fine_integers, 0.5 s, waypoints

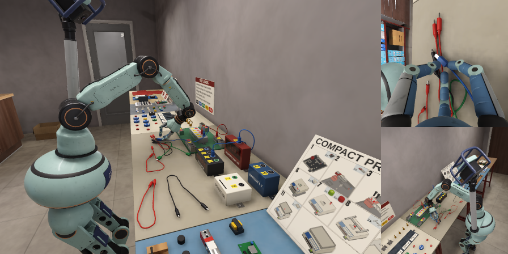R 374 256 33, -60 33 -73, 63 -36 -68, 18, tips 0 -17 146, 14 8 146, -15 8 146. Base. Camera 236 -915 499, 25 91 -33, 96 -27 -1
37442,25574,3289,-21164,-12283,4939,1760,0,-1710,14615,1427,832,14593,-1451,844,14580,0,0,0

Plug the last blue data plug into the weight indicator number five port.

36886,25886,1235,-21171,-12282,4929,1959,0,-1838,14678,1556,920,14681,-1574,898,14667,7,-41,0
